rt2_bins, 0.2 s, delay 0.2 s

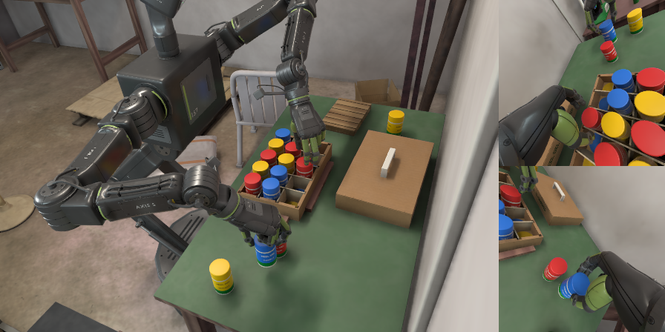R 463 -360 117, 1 0 -100, 86 50 1, 40, tips 15 19 124, 24 74 125, 6 74 125, -10 40 60, -21 39 55. L 436 -34 109, 1 0 -100, -70 72 -1, 56, tips 15 -11 124, 24 -82 125, 6 -82 126, -10 -40 65, -22 -39 59. Base. Camera 750 -857 821, -39 65 -65, 89 44 -10

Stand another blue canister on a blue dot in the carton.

0 127 144 154 128 128 132 187 128 128 128 128 128 128 128 128 128 128 128 128 128 128 128 113 161 130 127 129 119 107 128 128 128 128 128 128 128 128 128 128 128 128 128 128 128 128 128 128
